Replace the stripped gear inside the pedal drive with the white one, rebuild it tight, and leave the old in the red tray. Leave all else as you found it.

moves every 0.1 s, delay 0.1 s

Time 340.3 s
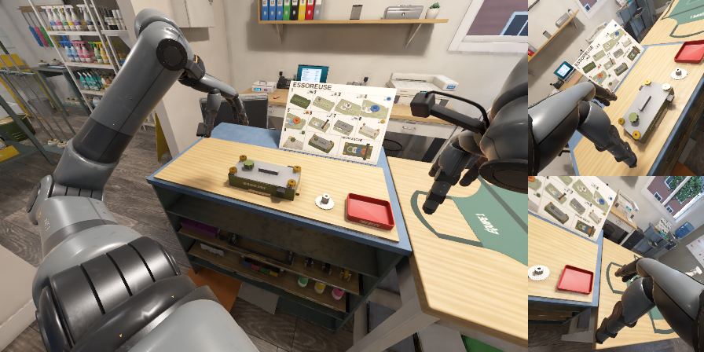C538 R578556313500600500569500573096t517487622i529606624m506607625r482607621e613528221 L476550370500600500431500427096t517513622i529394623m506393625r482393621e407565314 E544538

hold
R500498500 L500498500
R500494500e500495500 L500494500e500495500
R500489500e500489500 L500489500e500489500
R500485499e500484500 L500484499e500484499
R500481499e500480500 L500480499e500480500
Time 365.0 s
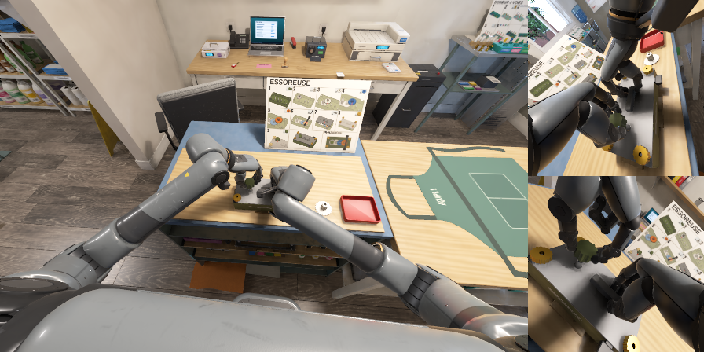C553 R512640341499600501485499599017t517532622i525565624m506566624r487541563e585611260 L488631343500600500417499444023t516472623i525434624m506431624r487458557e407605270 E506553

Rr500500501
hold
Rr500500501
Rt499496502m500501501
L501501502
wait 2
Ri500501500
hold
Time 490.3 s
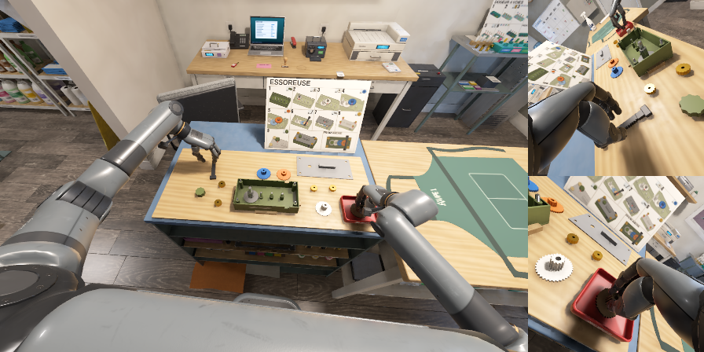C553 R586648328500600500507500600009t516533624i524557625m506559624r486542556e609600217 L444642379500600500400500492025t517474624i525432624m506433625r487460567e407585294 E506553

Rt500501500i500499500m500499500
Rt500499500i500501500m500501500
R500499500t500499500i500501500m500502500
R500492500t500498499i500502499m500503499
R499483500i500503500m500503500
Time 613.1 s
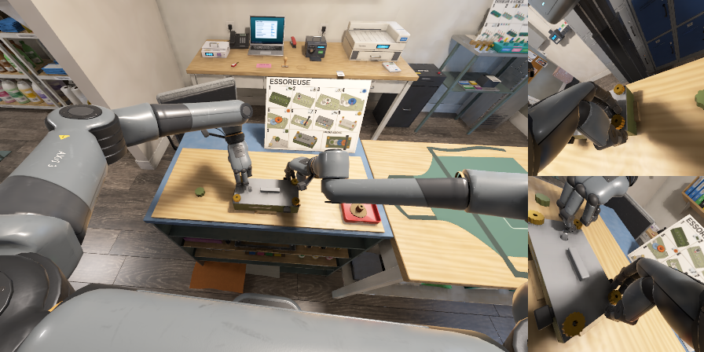C553 R529640348501600499442501582033t516522624i526572625m506571625r487540565e612557282 L479638354499600501455499589033t517479623i526429624m506429624r487460565e424556315 E506553

R500498502500476501500r500500501 L500499499500476499500r500500501
R500499501500487501500 L501500499500486499500e489495495
R500500500500490500500 L501500499500489499500
R501500500500490500500e482472514 L501499499500490500500
R500499500499489500500e476467516 L500500499500490500500
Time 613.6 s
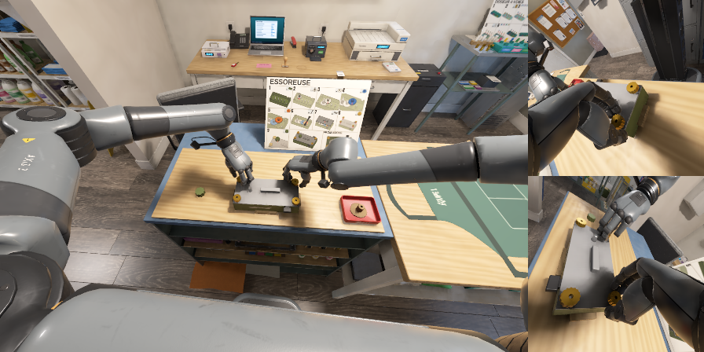C553 R530640348500600500416500554033t516522624i526571625m506571625r487540566e607542288 L479639354500600500424500565033t517478624i526429624m506428624r487460566e413554310 E506553

R499499501500489499500 L499500500500489500500
R499500501500487499500 L499500499500486500500
R500499500499483500500 L501499499500484500500
R502500498499478500500 L502500499500479500500
R503500499500472500500 L501500500501472500500e482488488
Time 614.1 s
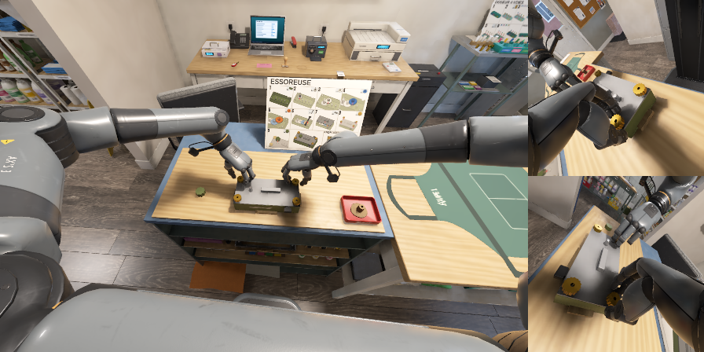C553 R530640349500600500404500529033t516522624i526571625m506571625r487540566e603538291 L479638353499600500409499542033t517478624i526429624m506428624r487460566e409552307 E506553

R501499500500467500500 L499500500501468500500
R499499500500465500500e486523510 L498500500500466499500e487481489
R499500501500465500500 L498500500500465499500
R500501501500470500500 L500500500501470500500
R501501500500476499500 L502500499501477500500
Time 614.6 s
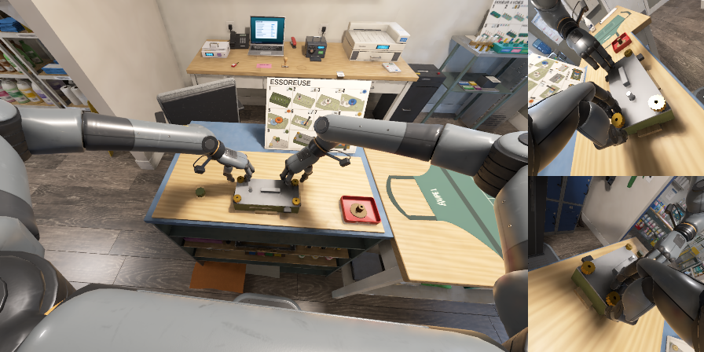C553 R530640349499600500405500468033t516522624i526571625m506571625r487540566e600553294 L479639354499600500402499480033t517478624i526429624m506428624r487460566e401543302 E506553

R501500500500480499500e483503511 L503499498500481500500e494498495
R500499500500480500500 L502500498500480499500e483522486
R499500500500477499500 L500501499500477499500
R498500501500471499500 L498500500501471500500
R499500501500464499500e465503514 L499500500501463501500
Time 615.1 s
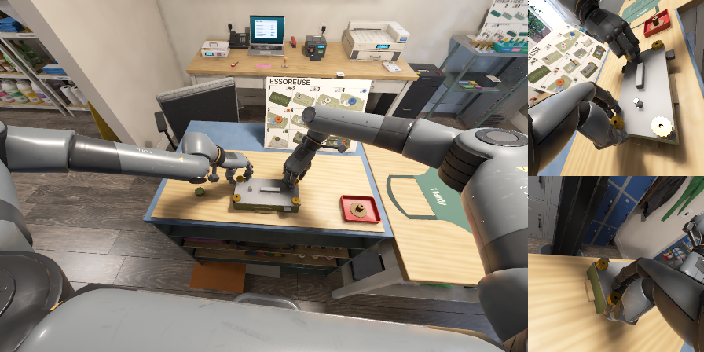C553 R530640349500600500428500431033t516522624i526571625m506571625r487540566e590557300 L479638353499600500419499442033t517478624i526429624m506428624r487460566e396545297 E506553

R501500501500457499500 L500500501501456500500
R501500502500452499500 L501499501501451500500
R500500501500450499500e463502509 L501500501501449500500
R499500501500450499500 L501500501501449500500
R499500500500455499500 L501500501501454501500e526525517
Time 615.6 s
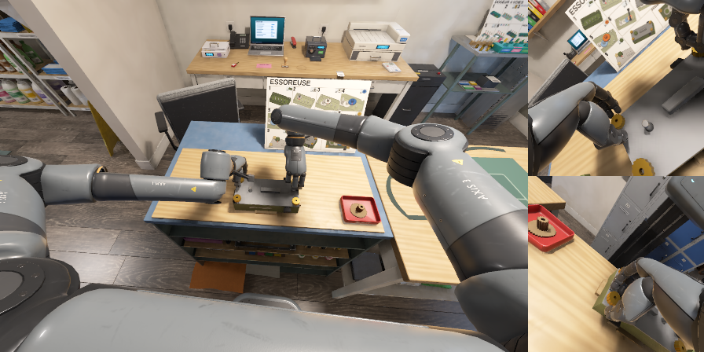C553 R530640350499600500507500400033t516522624i526571625m506571625r487540566e570559306 L479639354500600500494500400033t517478624i526429625m506428624r487460566e395565294 E506553

R500500499501463499500e492493502 L501500501500463501500
R501501499501476499500 L501500501500476501500
R501500500500490500500 L500500500500490502500
R499500500500498500500
hold
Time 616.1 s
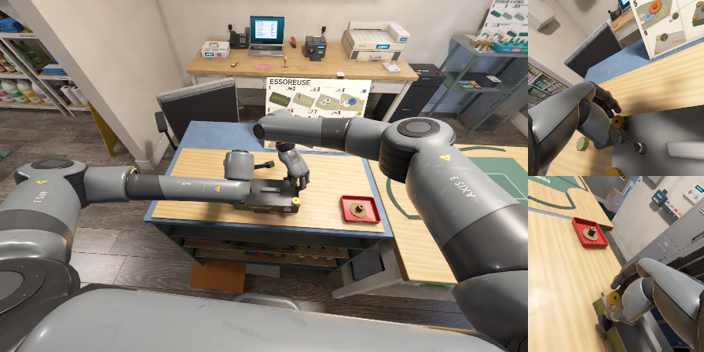C553 R530640350500600500552500415033t516522624i526571625m506571625r487540566e565557307 L479638354500600501541501409033t517478624i526429624m506428624r487460566e405573299 E506553

R500500500t500502500i500499500m500499500
Rt500506500i499494500m500494500 Lt500495500i500504500m500505500
Rt500506500
R500500499501501500500t500506500i499494500m500494500 L500500500i500504500m500505500
Rt500505500i499494500m500494500 L500500500500501500500t500496500i500505500m500505500
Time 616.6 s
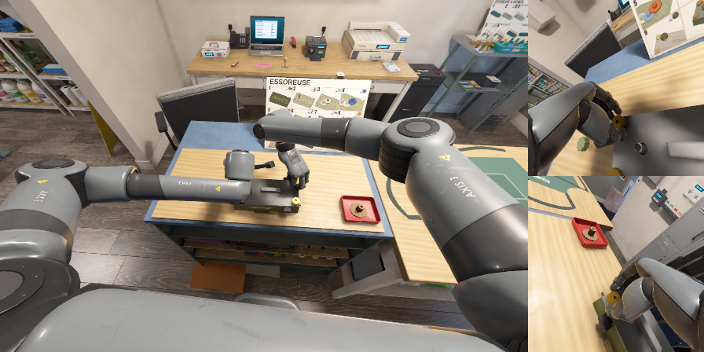C553 R530640350500600500552500414023t516527624i525566625m506566625r487540566e565557307 L479638354499600501540501409025t517474624i525432625m506432625r487460566e405573300 E506553

R500500499500501500500t500501500i499494500m500494500 Lt500496500m500505500
Ri500496500m500494500 Li500505500m500505500
R500500500t501508498i500497499m500498498 L499500500500501500500t500501500i500505500m500505500
R499500500500501500500t502516496i500494498m500496497r500500497 Lt500495499i500502499m500502499
R499500500500508500500t503523492i499491496m500492495 L500501500500507500500t501487496i500505498m500505497r500500497
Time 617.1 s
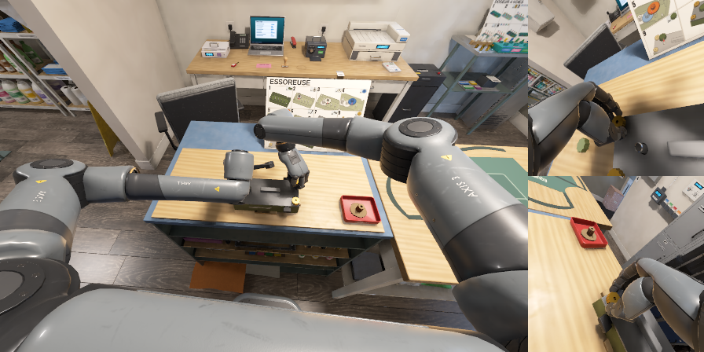C553 R530640350500600500550500414019t516527624i525563625m506562625r487540566e565557307 L479638354499600501539501408020t517473624i525437625m506438625r487460566e405573299 E506553

R500500500500518500500t502522493r500500497 L500501499500518500500t502479494i499507497m500507496
R500499500500529500500i499489496m500490496r500500497 L500500498500530500500i499508498r500500497
R500499500500540500500r500500497e513502497 L500500498499540500500t501480494m500508497r500500497
R500499500500545500500 L499500499499545500500t501481494i499509497r500500497e477473486
R500499499500546501500r500500497 L499500499500547499500i499510497
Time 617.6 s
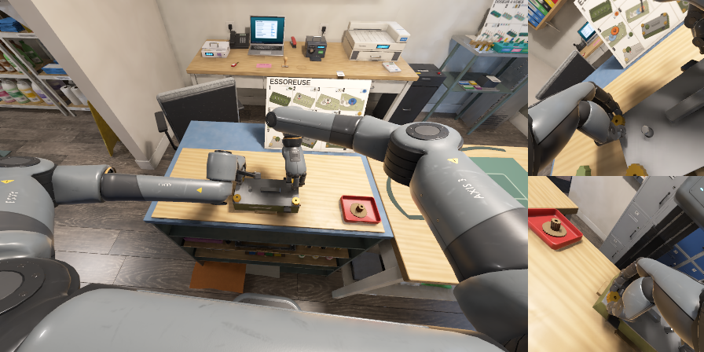C553 R530640350501600500500500400016t516530623i525563625m506562624r487541561e568559306 L479639354498600500488500401016t517470623i525436625m506437624r487460562e397567295 E506553

R500499499500546501500e535497492 L499500499500547499500r500500497
R500499499500545500500 L499501498499546499500
R500499499500539500500r500501498 L499500499499540499500
R500499499500531501500 L499500499500531499500t502483494r500499498
R500499499500525501500e522494490 L499500499500525500500e517466517
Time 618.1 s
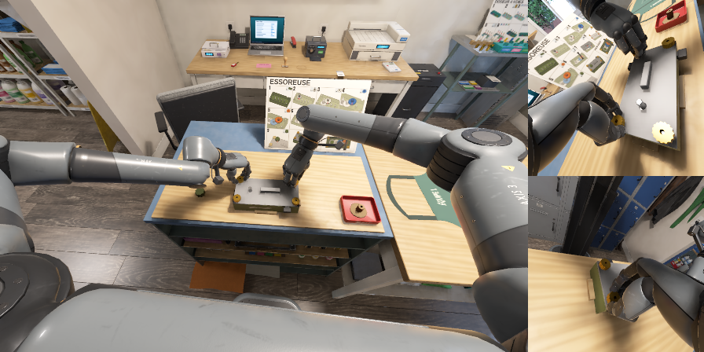C553 R530640349501600500427501431016t516530623i525563625m506562624r487541558e586558301 L479639354499600501419499441016t517470623i525437625m506437624r487460559e393551294 E506553

R499499499500522501500t503521493r500501499 L499500500500522501500e518470517
R499499499500521500500 L499500501500521501500r500499499e514486512
R499499499500522500500 L499500500499522501500
R499499499500526500500e519491488 L499500500499526501500
R499499500500531500500 L499500500499532500500
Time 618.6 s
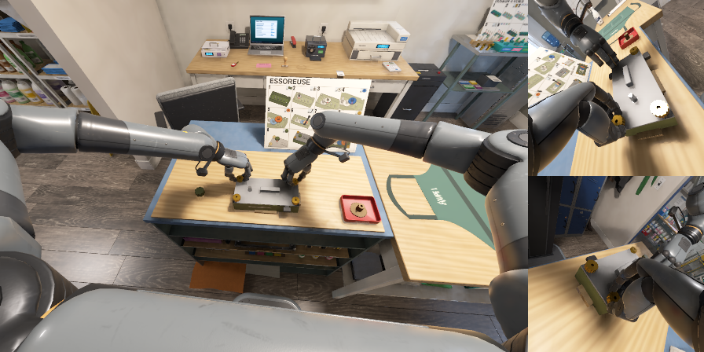C553 R530640349501600499405500469016t515529623i525562624m506562625r487542557e596554296 L479638354498600501402499481016t518470623i525436625m506438624r487458557e400541301 E506553

R499500500501536500500e518478488 L499500499499537500500
R500499500501539500500 L499500499499540500500
R500499500500531500500 L499500499499532500500
R499499500500520501500e497475501 L499500500500520500500
R499499500501515500500 L499499499500515500500
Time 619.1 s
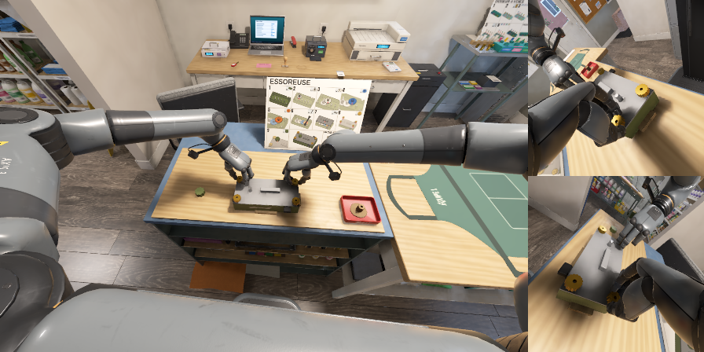C553 R530640349500600499405501530016t516530623i525562625m506562625r487542557e604543290 L479639353500600500410500543016t517470623i525437625m506438624r487458557e406552306 E506553

R500499501501514499500e490478505 L499499499500514500500
R500499500500514500500t504521494r500501499 L499500500500513500500
R499499499500514501500 L500500500500513501500
R499499499500514501500 L500499499500514501500
R500499499500516500500 L499499499500516501500e513500507
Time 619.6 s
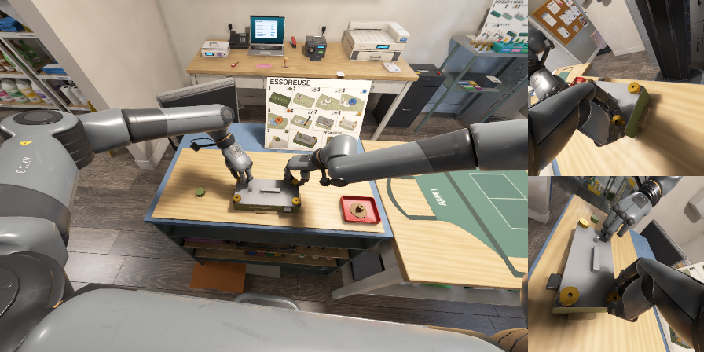C553 R530640349500600499416501554016t515529624i525562624m506562625r486543556e603536291 L479639353500600500424500565016t517470623i525437625m506438624r487458557e412555309 E506553

R499500499500524500500 L499500499501524500500
R499500499501533500500 L499500500501533500500
R500499499501541500500 L499499500500540501500e533504513
R500500500501546500500t506521493i499490497 L499499500500544501500
R500500500501548500500e488530505 L499500500500546501500t499482495r500499499e533496510
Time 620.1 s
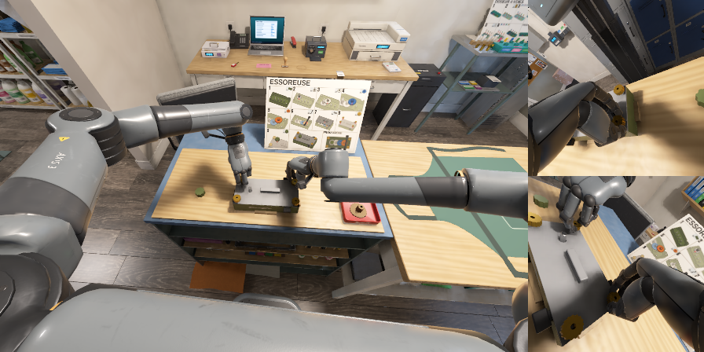C553 R529640349500600499459501591016t514530624i525562624m506563625r486543556e611557282 L479639353500600500473500596016t518470623i525437625m506438624r487458557e424557314 E506553

R500499500500547500500 L498499500500546501500
R500499500500541500500 L498499500500540500500
R500499501500533499500 L498500500500531500500e510496502
R501500500500520498500 L500500499501518500500
R502499500500507499500t506521493i499494498m500487495 Lt496482494i500505498m500510496
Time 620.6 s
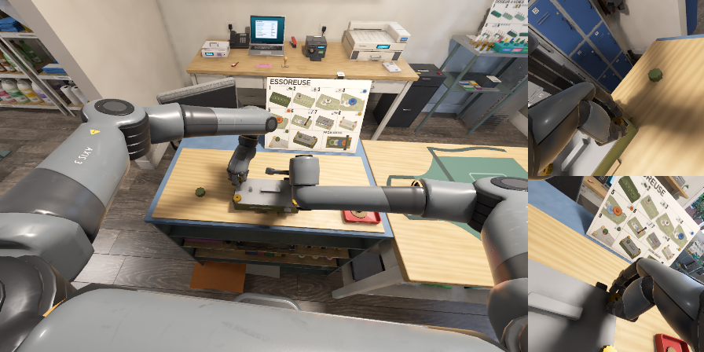C553 R529640349499600500530501595016t515529624i525559624m506564625r486543556e603570286 L479639354501600500543500590015t520470624i525440624m506437625r486457556e436555318 E506553

L501500499500501501500
hold
L502499498500500500500
R503499499500502500500 L503499498500501499500i500501500m500511495
R503499499500508500500t500519494m500486494e495500504 L503500498500507499500
